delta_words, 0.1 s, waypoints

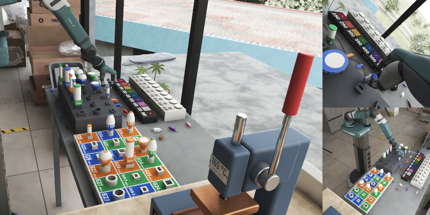R -215 647 1570, 0 100 0, 82 0 57, 7, tips 15 30 125, 16 60 126, 6 44 74. Base. Camera 787, 4 42 90, 100 -10 0

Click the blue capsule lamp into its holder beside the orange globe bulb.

R right 0 tipaway 0 close 7t500506498i500493497m500500499 B500500500
